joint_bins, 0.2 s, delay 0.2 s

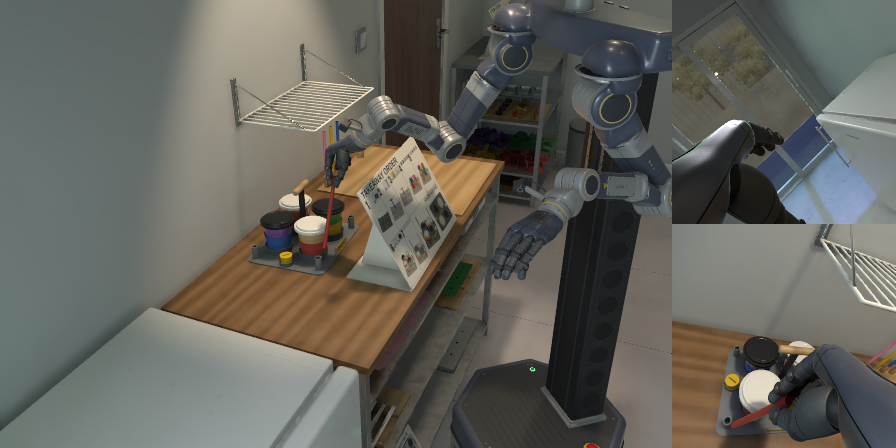R joints 17 36 -39 91 -12 -98 83, 577 -194 256, 26 16 -95, 50 -86 -1, 2, tips 16 36 125, 24 51 126, 6 55 126, -10 41 60, -21 40 55. L joints -8 -32 36 135 2 -42 17, 360 389 287, 43 25 -87, -75 -43 -50, 96, tips 15 12 123, 21 -106 124, 4 -106 125, -13 -107 122, -28 -104 102. Torso joints 726. Base. Camera 906 1380 1009, -18 -86 -48, -97 23 -5

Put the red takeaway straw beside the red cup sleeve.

120 136 130 106 130 139 133 0 128 128 128 128 128 128 128 128 128 128 128 128 128 128 128 128 128 128 128 128 128 128 255 128 128 128 128 128 128 128 128 128 128 128 128 128 128 128 128 128 128 128
